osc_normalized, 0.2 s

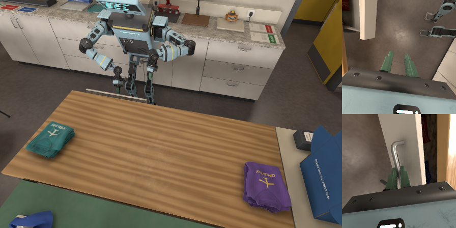R 550 -11 731, 66 18 -73, 74 0 67, 10. L 439 257 896, 1 -14 -99, -100 1 -1, 30. Base. Camera 1669 654 1865, -66 -11 -74, -21 98 4

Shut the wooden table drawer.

[0.129, 0.000, 0.000, -0.009, -0.003, -0.002, 0.99, 0.000, 0.000, 0.000, 0.000, 0.000, 0.000, 0.46, 0.000, 0.000, 0.000]
